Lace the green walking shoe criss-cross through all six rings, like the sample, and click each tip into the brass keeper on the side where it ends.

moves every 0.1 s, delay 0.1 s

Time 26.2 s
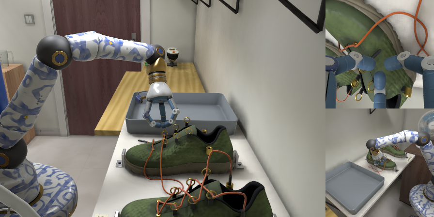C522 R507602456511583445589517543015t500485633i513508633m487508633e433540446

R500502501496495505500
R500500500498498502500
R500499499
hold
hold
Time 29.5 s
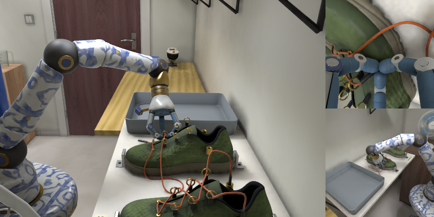C522 R507611450508580440585526546003t500490631i506504631m491506631e435541445

R499504509
R498503510501500500500m507495494
R498502509501499500500
R501502511503495502500
R505502514506490504500
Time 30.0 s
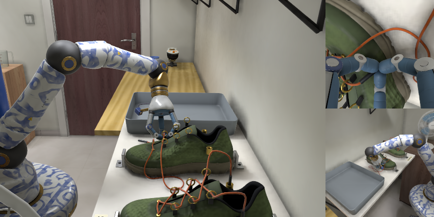C522 R507613455509581441584526548002t500490631i506504631m491506631e436542447

R509501516508486506500
R510501516508485507500i495497496
R504502516509484507500
R494503515509484506500
R485503512509484506500
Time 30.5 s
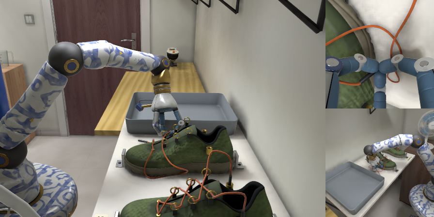C522 R510614464512589457565526571002t500490631i506504631m491506631e436542444

R482504510509484507500
R481504507509484507500i495496497m508494493
R480504505509485507500
R479504504510485507500
R479504503510484507500
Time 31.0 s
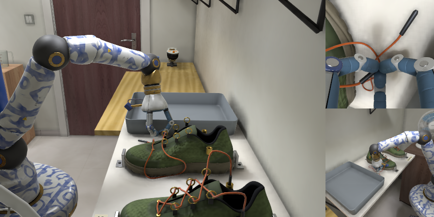C522 R500617469510596476538519590002t500490631i506504632m491506631e428536437

R479504502509484507500
R479505502509484507500
R480505501509484508500
R479505500509485508500
R479505499508486507500
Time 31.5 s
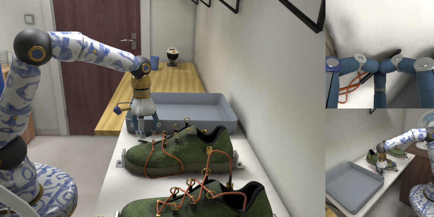C522 R488619471502600495508505600002t500490631i506504632m491506631e420532432

R480505499507488505500i496497497m508494492
R482504499504493503500
R485504498
R489503499
R493502499500500501500
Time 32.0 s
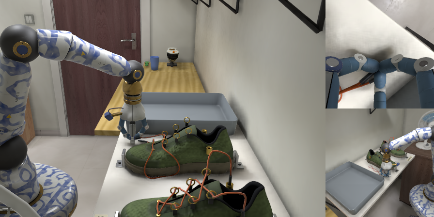C522 R478622470496600503494497600002t500490631i506504632m491506631e413530432

R500502499
R507503498
R511505497i497497498m509494491
R511507497
R509507498
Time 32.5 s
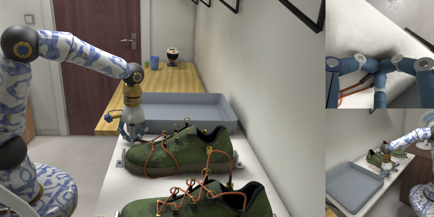C522 R480624469495600503494497600002t500490631i506504632m491506631e418531430

R506506498
hold
hold
hold
R500501500
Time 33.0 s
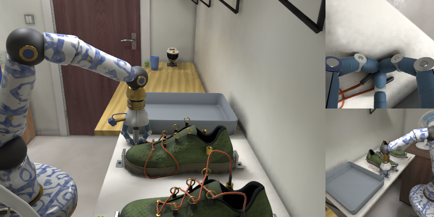C522 R483626469496600503493497600002t500490631i506503632m491506631e419532430

Rt500503498i498499499m505496495
Rt500501500i499500500m501499499
Rt500499500i501500500m499500500
Rt500498500i502501500m498501500
Rt500497500i502501500m498501500
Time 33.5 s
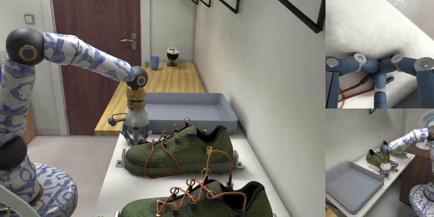C522 R482626469496600503494497600004t500489632i507504632m491506631e419532430

Rt500497500i503502500m497502500
Rt500496500i503502500m495502501
Rt500498500m494503501
hold
Rm495502501
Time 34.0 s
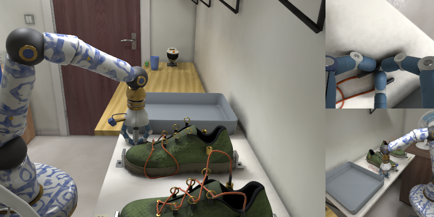C522 R482626469496600503493497600012t500485632i510506632m487508630e419532430

R501499500
R501497500m497500502
R500494500500502500500i501500500m500500501
R500492500500508498500i503502500m502499501
R501491499499513497500t500499501
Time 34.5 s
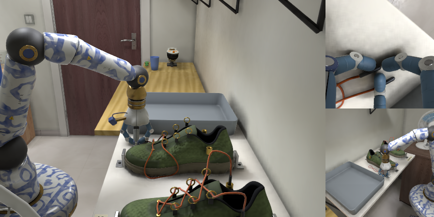C522 R483624469496600503496497600015t500485632i511506632m484509632e418531430

R502491499499516496500
R502492499500518496500i501501501
R503493498500518496500
R505494497499518496500
R506496497499518496500
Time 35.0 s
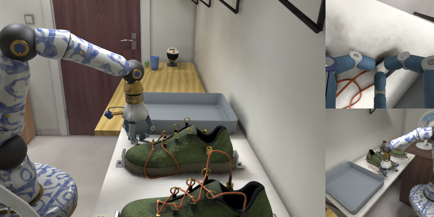C522 R484620468504600502527497596016t500484633i514508633m486508632e413530433

R507497496500518496500
R507499496500518496500
R507500497500519496500
R507501497499519496500
R507501497499518496500
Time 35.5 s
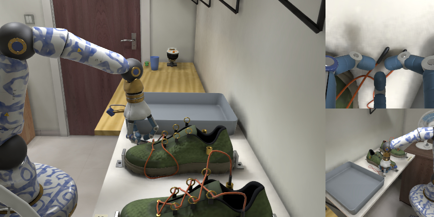C522 R488619466511599498558495581016t500484633i514508633m486508632e412529434

R506502497500518496500
R504502498500517496500
R503501498499516496500
R502500499499513497500
R501500500500507498500
